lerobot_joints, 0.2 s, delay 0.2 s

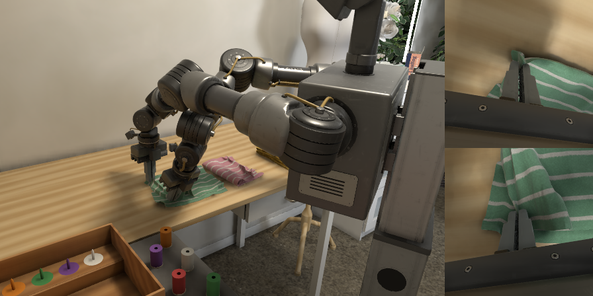R joints 98 -24 -122 79 -70 -9 32, 522 79 802, 43 -13 -90, -29 -96 0, 2. L joints 98 -15 -146 47 -46 43 -32, 649 28 810, 0 0 -100, -30 -95 0, 4. Torso joints 663. Base. Camera -92 891 1392, 44 -81 -39, -87 -49 4
{"right_j1.pos": 98.3, "right_j2.pos": -23.9, "right_j3.pos": -122.1, "right_j4.pos": 79.5, "right_j5.pos": -70.0, "right_j6.pos": -9.1, "right_j7.pos": 31.6, "right_grip.pos": 2, "left_j1.pos": 98.3, "left_j2.pos": -15.3, "left_j3.pos": -145.7, "left_j4.pos": 47.0, "left_j5.pos": -45.6, "left_j6.pos": 42.6, "left_j7.pos": -31.7, "left_grip.pos": 3, "t1.pos": 663.3, "forward.pos": 0.0, "left.pos": 0.0, "turn_left.pos": 0.0}

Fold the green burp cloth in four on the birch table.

{"right_j1.pos": 96.3, "right_j2.pos": -23.7, "right_j3.pos": -120.6, "right_j4.pos": 77.4, "right_j5.pos": -70.6, "right_j6.pos": -8.8, "right_j7.pos": 29.4, "right_grip.pos": 0, "left_j1.pos": 97.2, "left_j2.pos": -14.0, "left_j3.pos": -140.8, "left_j4.pos": 46.7, "left_j5.pos": -51.2, "left_j6.pos": 39.1, "left_j7.pos": -36.1, "left_grip.pos": 6, "t1.pos": 665.1, "forward.pos": 0.0, "left.pos": 0.0, "turn_left.pos": 0.0}
